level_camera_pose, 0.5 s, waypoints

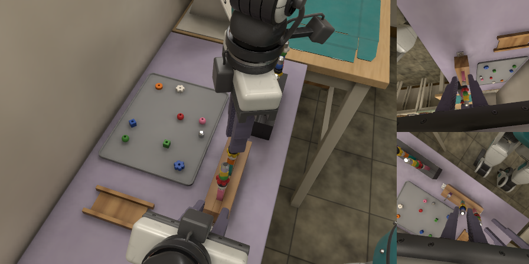R 73 445 332, 0 100 0, 12 0 -99, 21. L 33 494 223, 24 71 66, -94 1 33, 28. Base. Camera 605, 2 79 61, 100 -3 0
R518611333500600500512500401021 L508623306524571566406501533028 B500500500

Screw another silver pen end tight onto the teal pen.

R518611333500600501512501401007
